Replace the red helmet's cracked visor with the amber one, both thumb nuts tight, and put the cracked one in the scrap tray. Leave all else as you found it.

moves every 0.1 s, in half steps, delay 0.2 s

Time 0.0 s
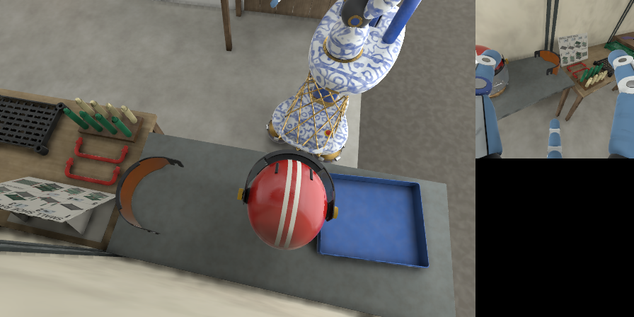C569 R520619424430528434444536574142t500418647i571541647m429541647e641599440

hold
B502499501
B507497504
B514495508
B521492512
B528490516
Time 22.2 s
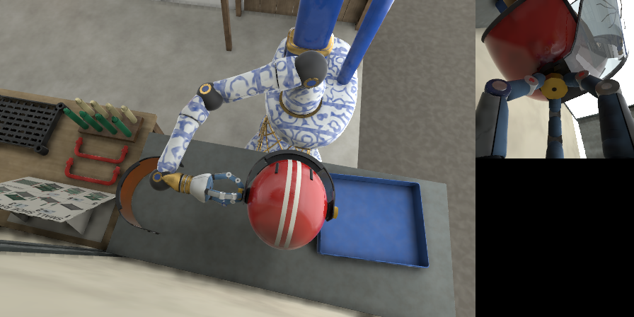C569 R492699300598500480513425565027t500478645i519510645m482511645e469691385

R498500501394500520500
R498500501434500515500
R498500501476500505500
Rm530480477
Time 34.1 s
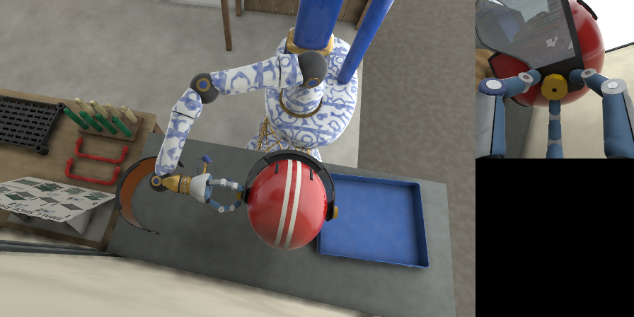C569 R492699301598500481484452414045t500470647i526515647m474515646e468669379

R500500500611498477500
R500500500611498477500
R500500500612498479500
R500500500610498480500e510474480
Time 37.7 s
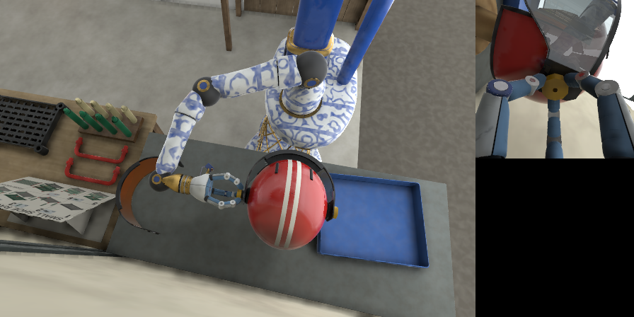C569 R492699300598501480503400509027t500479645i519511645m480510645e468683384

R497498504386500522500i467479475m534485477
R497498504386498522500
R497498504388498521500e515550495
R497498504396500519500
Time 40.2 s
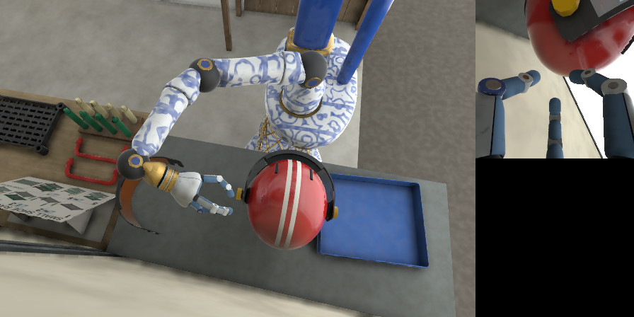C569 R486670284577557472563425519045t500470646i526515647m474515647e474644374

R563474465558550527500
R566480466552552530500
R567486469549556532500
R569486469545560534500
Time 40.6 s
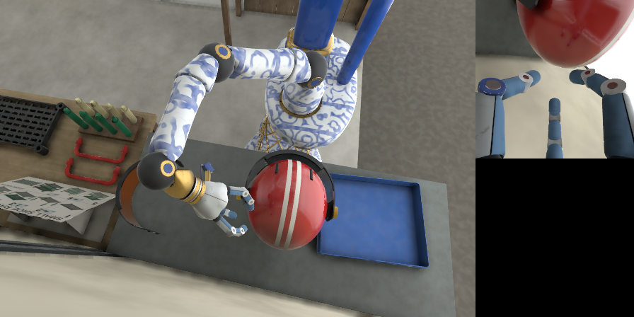C569 R498664276554581479573442465045t500470646i526515647m473515646e487624366

R571488472537562535500
R572490474532564538500
R574492478526566539500e587460460
R573496480519566540500e585472461
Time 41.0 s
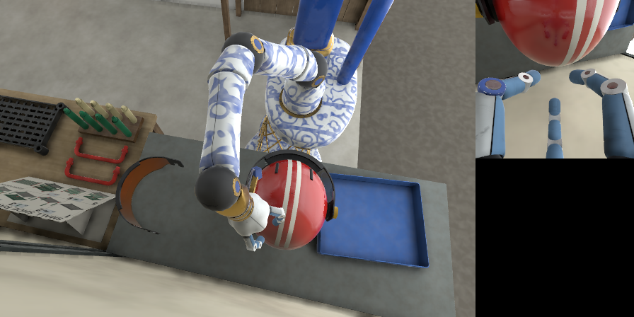C569 R512661270525596489558476422045t500470646i526515647m473515646e506611356

R573500485512568543500e589476463
R576500487504568545500e589484463
R577504489496566546500
R577508494491566546500
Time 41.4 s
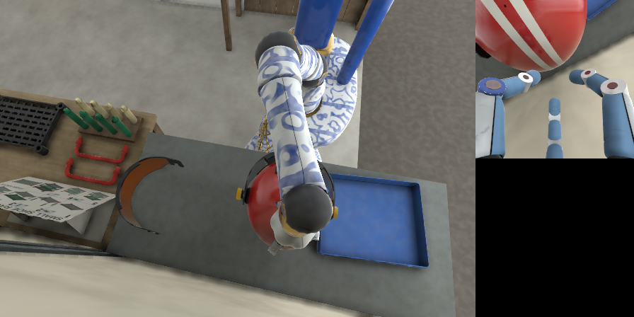C569 R528661266488599497511499401045t500470646i526516647m473515646e524606348

R577510498483564546500
R578512500476560547500
R579512502472558547500
R578516500466556548500
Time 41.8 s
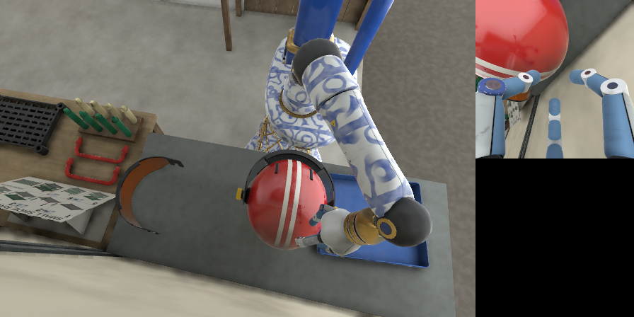C569 R544662266455589500468484407045t500470646i526516647m473515646e543606342

R573522504461552548500
R570528511459550549500
R562536517455548549500e596544473
R554548520453546550500e607548486
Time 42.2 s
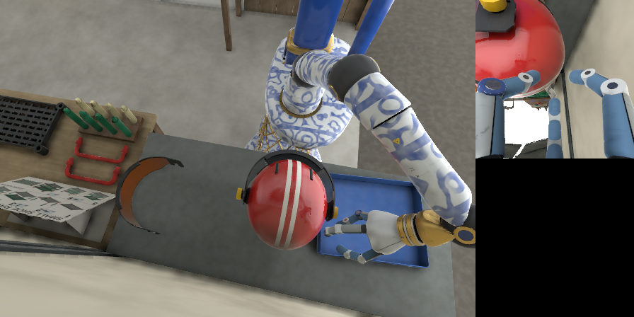C569 R557665266431572501449452429045t500470646i526516647m473515646e561613334

R545558529451542550500e614552496
R539566534451538550500e614562502
R531576541448534552500e615576508
R524582544448530552500e611590513
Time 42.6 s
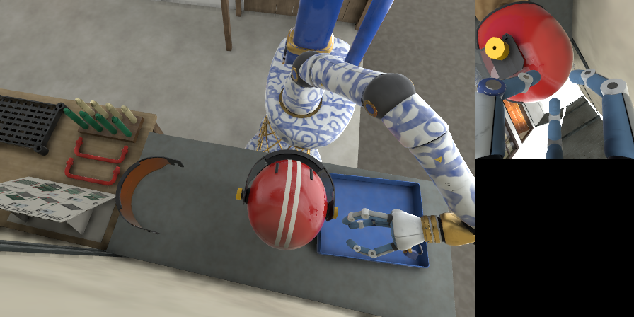C569 R567675271411544507456416469045t500470646i526516647m473515646e584624333

R519580544448526550500e601600515
R516574541451520546500e588608517
R511560532461514539500e564596518
R510544524472508529500e542576513
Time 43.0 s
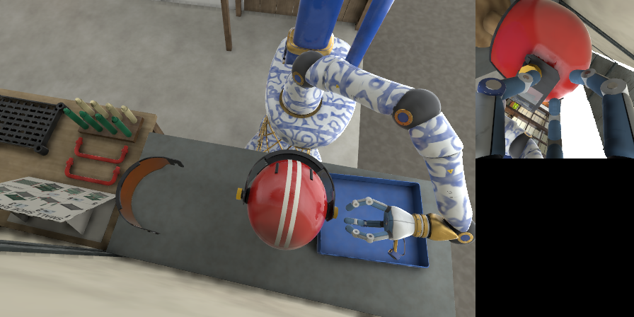C569 R572691281402514515488401511045t500470646i526516647m473515646e606645336

R503522512483504515500e521542507
Re506514504
R498500501500500500500
hold
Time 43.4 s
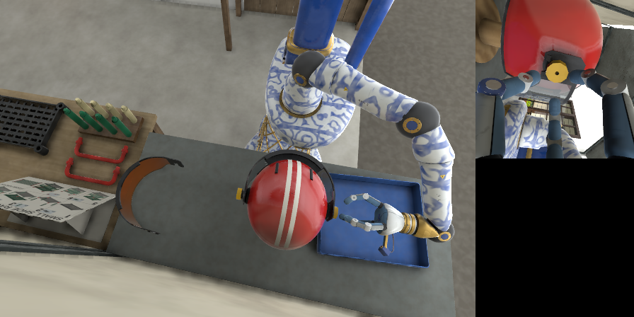C569 R574699285402500519506404529045t500470646i526516647m473515646e611655338

R500498500498500501500
R495498498479500503500e512510507
R488498495460500509500e522520518
R486498494444500512500e528530526
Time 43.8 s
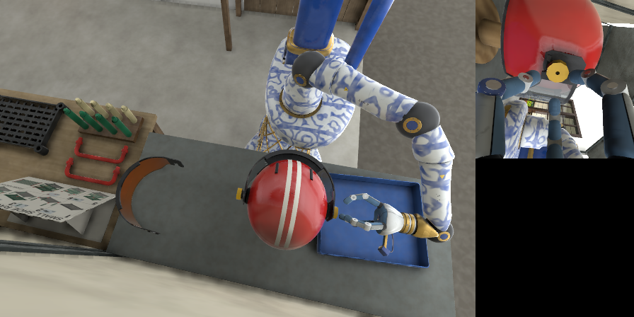C569 R574699285402500519506405531045t500470646i526516647m473515646e612656338

R484496494437500513500e533540531
R486496498439500512500e530540530
R487498500445500511500e525540528
R486500503450500511500e521540525
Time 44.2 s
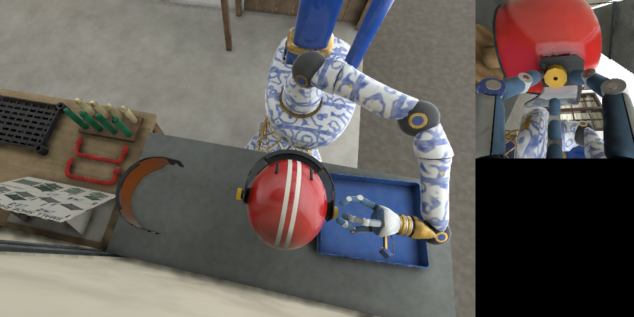C569 R571698284402500520513426566045t500470646i526516647m473515646e618663344

R486500503454500511500
R486500503456500510500
R487500502456500510500e513606531
R489498501458500509500e501614530
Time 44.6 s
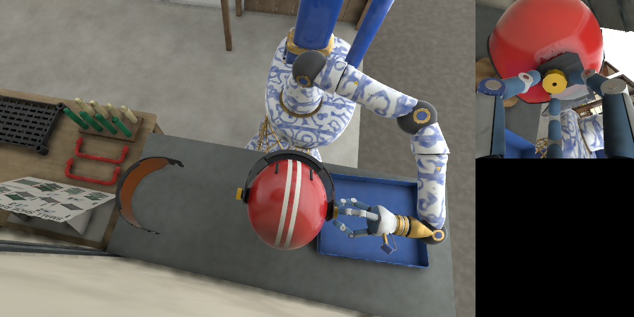C569 R568698284402500520518455588045t500470646i526516647m473515646e622674349

R492498502463498507500e494592519
R496498500478498504500e492554511
R498498501490500503500
hold
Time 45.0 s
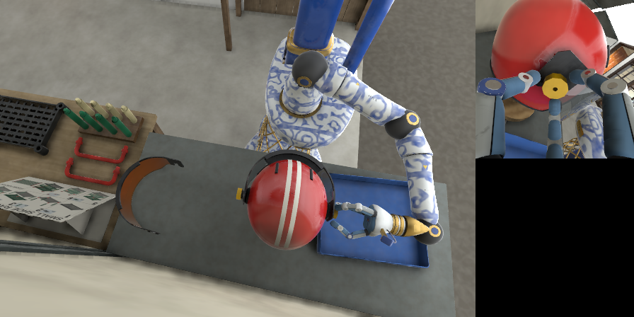C569 R566698285402500519519483597045t500470646i526516647m473515646e622693353

hold
R500502500504500500500t500502500i497498499m502499500
R501502502508500498500t500508500i492495499m507496500
R499502503510500497500t500504500i498498499m503498500
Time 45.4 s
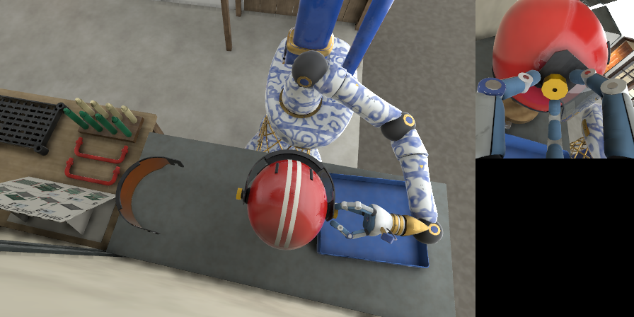C569 R566698285402500520519484597045t500470646i526516647m473515646e622693353

R499500503514500497500t500508498i489493496m511494496
R500500500522500496500t500501500i499499500m502499500
R500500500536500491500t500499501i502501501m503498501
R500500500566500485500t500509496i489493495m511494495
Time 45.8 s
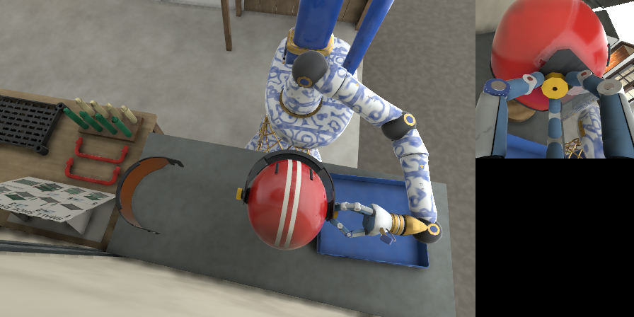C569 R566698285402500520519475595031t500476646i520512645m480512645e622692353

R500500500596500478500t500521490i475485485m525486485
R500498500610500475500t500529484i465479474m534481474
R502500499612498474500t500527485i467479475
R502500499610498475500m532482476
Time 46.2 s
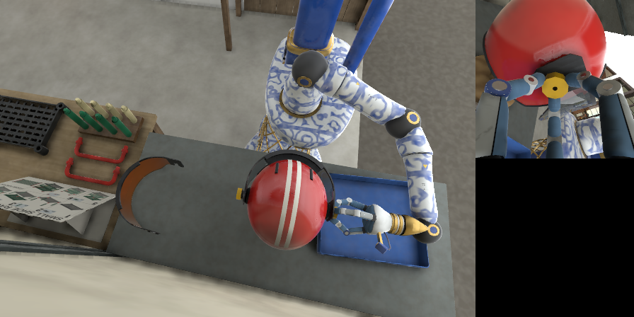C569 R566698285402500520514428568028t500478645i519513645m482510645e623684352

R502500499612500474500i469478476e497458490
R502500499613500476500
R502502499613500476500
R502502499612500474500
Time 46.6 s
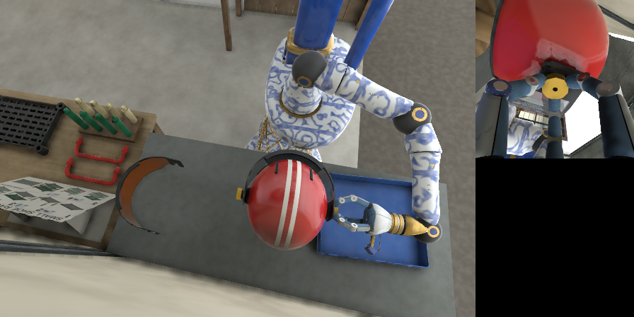C569 R566698285402500520499400494027t500479645i518514645m482510645e623675351

R502502499612500474500
R503502501612500474500i470476476
R504502500610500475500
R503502501610500475500e485470483
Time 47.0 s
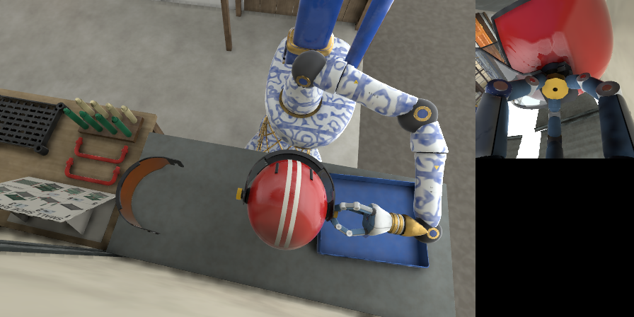C569 R565698285402500519485438423027t500479645i518514645m482510645e621665347

R503502501613500476500
R503502501613502476500
R503502501613502476500
R505502502612502474500
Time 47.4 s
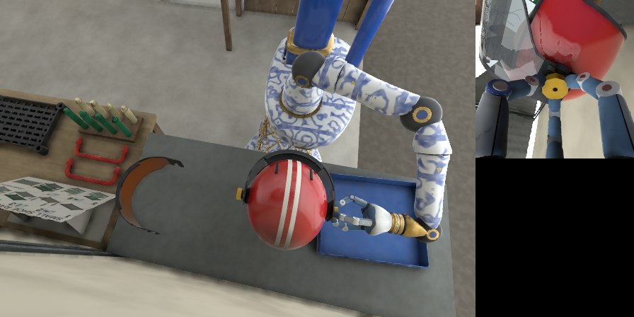C569 R565698285402500519482516403027t500479645i518513645m482510645e617658343

R505502502612500474500
R504502503611500477500
R504502503611500477500
R505500502613502476500e480488483
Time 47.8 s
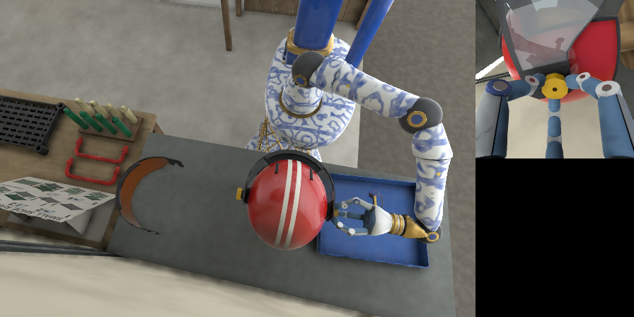C569 R565698285402500519490584447027t500479645i518513645m481510645e611653339

R505500502613502476500
R505500502613500476500i471476476m533483475
R505500502613500476500e486494489
R505500502611500477500e496500497
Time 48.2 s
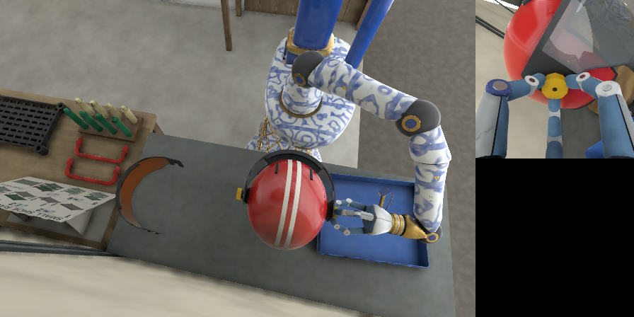C569 R565698285402500519505597525027t500478645i518513645m482510645e607649335

R505500502611500477500e500502500
R505498502613500476500e503502501
R505498502613500476500e501502497
R505498502611500477500
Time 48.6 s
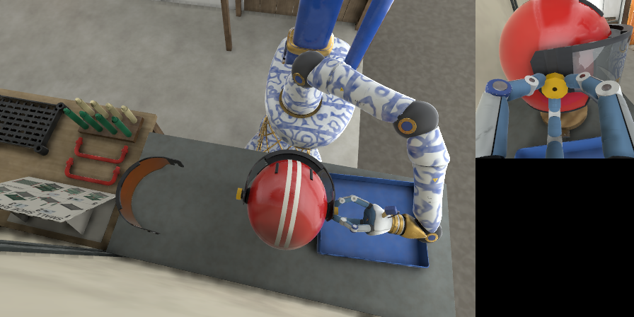C569 R565698285402500519518536591027t500478645i518513645m482510645e606649334

R504498500604500481500
R504498500567500487500
hold
R504498500504500500500
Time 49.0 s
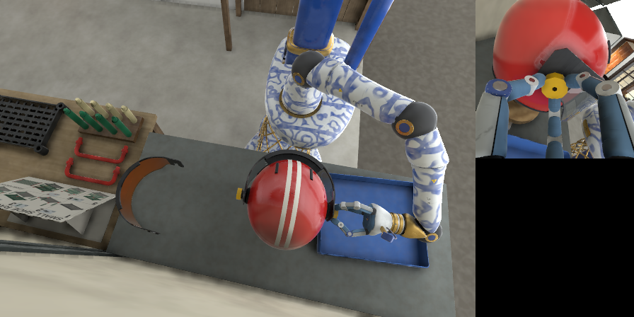C569 R565698285402500519518470594027t500478645i518513645m482510645e603648332

hold
hold
R500500500500500500500
Ri471475476m532483476
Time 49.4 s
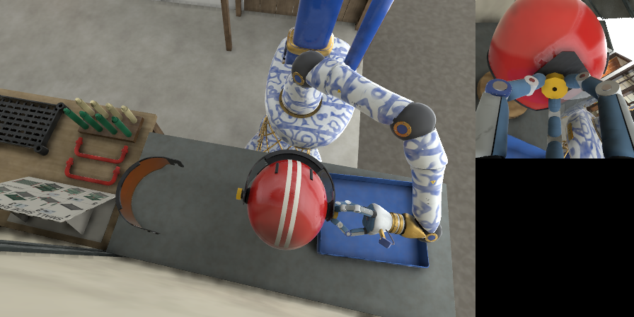C569 R565698285402500519518465592027t500478645i518512645m482510645e603648332

hold
hold
R500500500500500500500
hold
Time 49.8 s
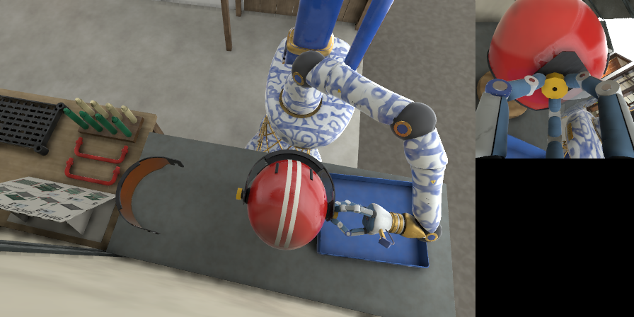C569 R565698285402500519517465592027t500478645i519512645m482510645e603647332

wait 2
Rt499525486i470478477m530483479
R502500499495502503500t500513495i485488492m516491492
R504498498490502503500t500499500i500500501m501500500
R504498498488502503500i501500500m499500500
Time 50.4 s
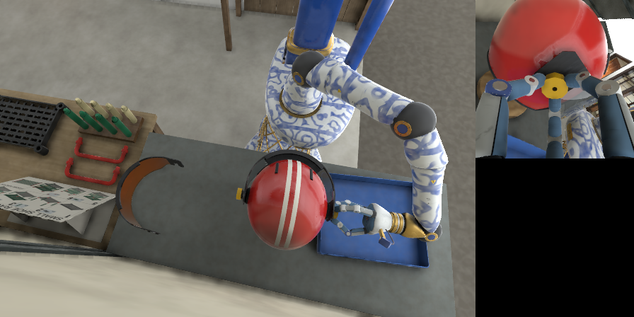C569 R565698285402500519518465592027t500478645i519512645m482510645e603647332

R502498499484500503500t500499499i501500499m499500499
R500500500474500506500t500499499i501500499m500500499
R501500502462500509500t500497500i502501499m499501499
R500500500435500514500t500496500i503502500m498501499e524514513
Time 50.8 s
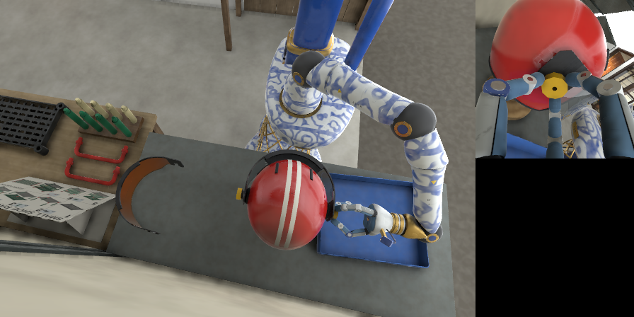C569 R566698285402500519519477596033t500475645i521513646m479513646e604648332

R500500500407500519500e535516527
R501500502393500523500t500499500m497501500
R500500500392500524500t500499501i502501501m497501501
R499500498392500524500t500499501i503501501m497501501
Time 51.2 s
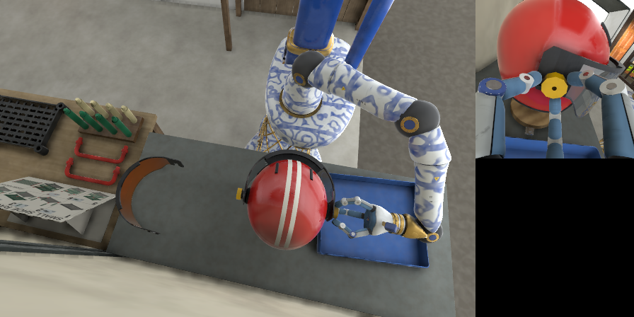C569 R566698285402500519518538591039t500472645i523514645m478513645e609651337

R498500501391500522500t500498501m497501501e528524520
R498500501391500522500m498501501
R500498500392500524500
R500500500393500523500
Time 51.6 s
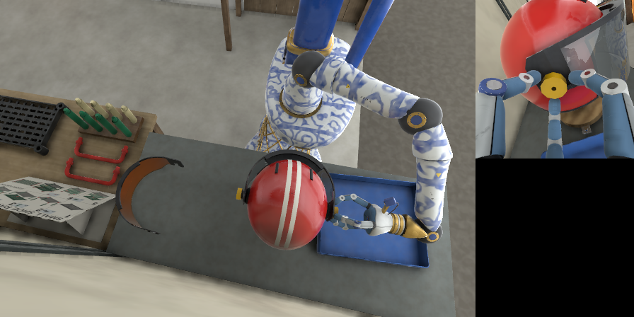C569 R566698285402500519507593536043t500470646i526515646m474515646e614656341

R500500500392500524500
R498500501392500524500
R500500500391500522500e520534519
R500500500391500522500
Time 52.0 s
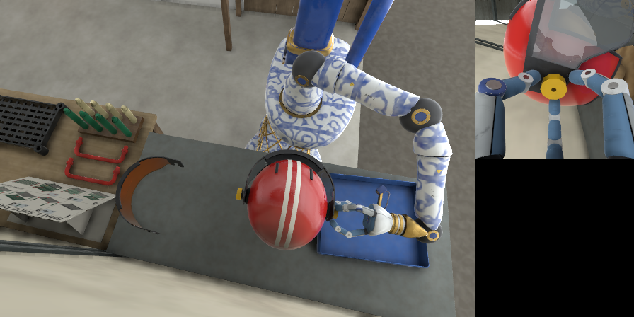C569 R566698285402500519492591459044t500470646i526515646m474515646e618661344

R500498500392500524500
R498498501392500524500
R498500501392500524500
R500500500392500524500
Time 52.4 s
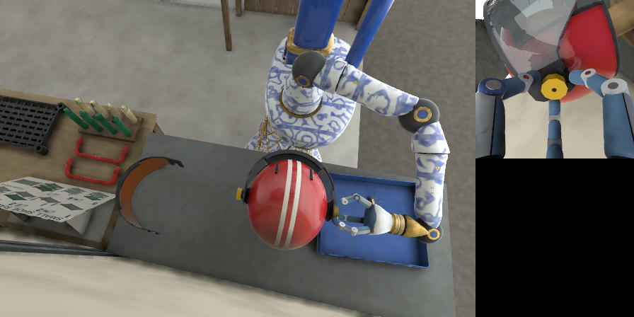C569 R566698285402500519482532407044t500470646i526515646m474515646e622668348

R500500500393500523500
R500500500392500524500
R500500500392500524500
R500498500392500524500
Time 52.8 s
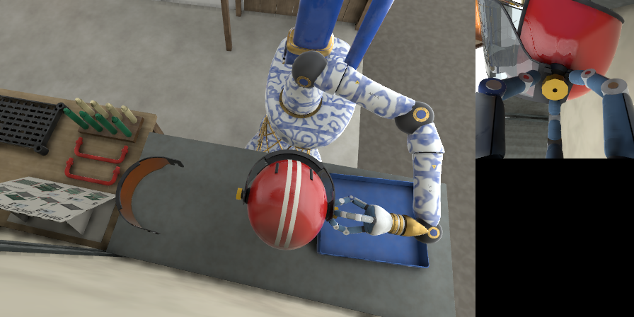C569 R566698285402500520483454413044t500470646i526515646m474515646e623676351

R500498500393500523500e500546513
R500500500393500523500
R500500500392500524500
R498500501392500524500
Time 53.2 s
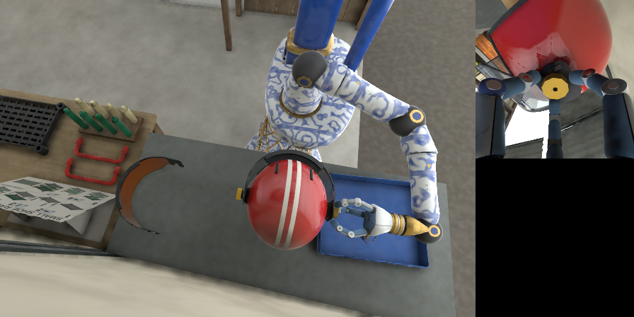C569 R566698285402500520495404473044t500470646i526515646m474515646e623686353

R498500501392500524500e498514501
R500500500392500524500e501498502
R500498500392500524500
R500500500392500524500
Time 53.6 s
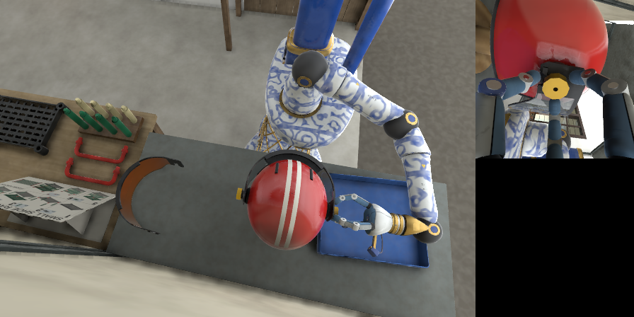C569 R566698285402500519510414550044t500470646i526515646m474515646e623690353

R497500499400502522500
R497500499435500514500
R500500500476500505500
hold
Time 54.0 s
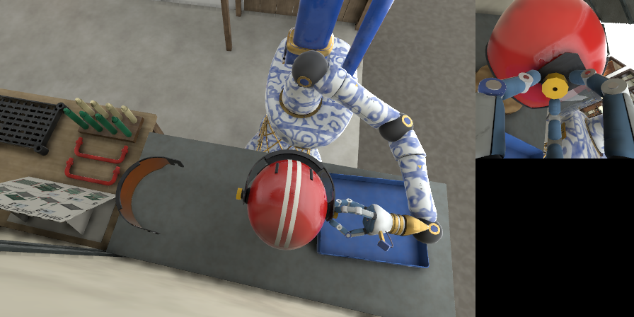C569 R566698285402500519518465592044t500470646i526515646m474515646e621696354

R500500500500500500500
hold
Rt500503500i498499500m502499500
R500498500504500498500t500508500i493496500m507496500
R500498500506500499500t500504500i498498500m503499500
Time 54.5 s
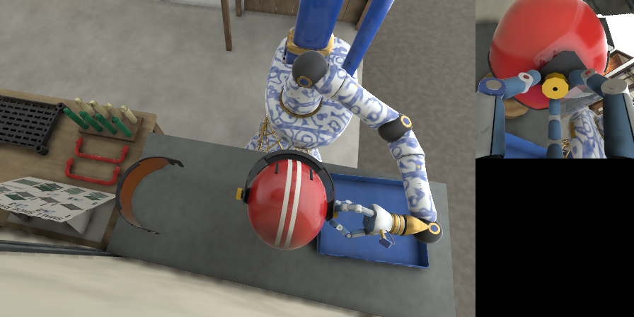C569 R566698285402500519518467593044t500470647i526515646m474515646e621696354

R500500500510500497500t500508497i489493496m511494496
R498500501514500497500t500502500i499499500m502499500
R498500501524500495500i501500501m503498501
R500500500539500492500t500509497i488493495m511494496
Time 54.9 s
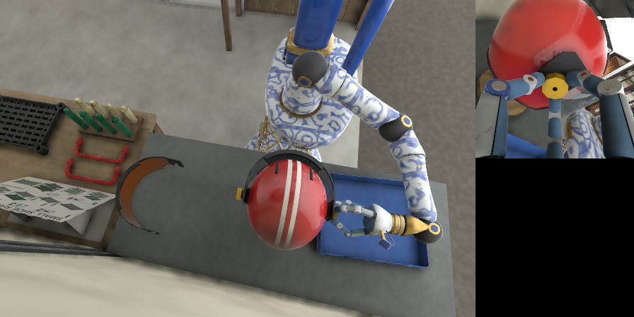C569 R566698285402500519518460590031t500477646i521513646m480511645e621695354

R500500500566500485500t500521490i474484484m525486485
R498500501594500479500t500522488i471482481m527485482
R500500500608500476500t500521489i474483483m525486483e508460498
R500500500610500475500t500523487i472481480m528484480
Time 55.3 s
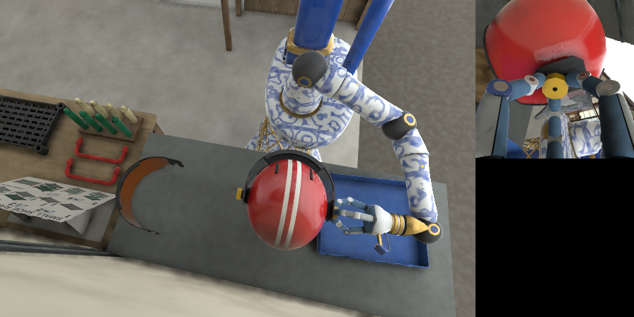C569 R566698285402500520513423562028t500478646i519513646m482511646e622690353

R500500500612500474500t500525486i469479477m530482477
R500500500612500474500t500526485i467478475m531481476
R502500499612498474500
R502500499612498474500m531480476
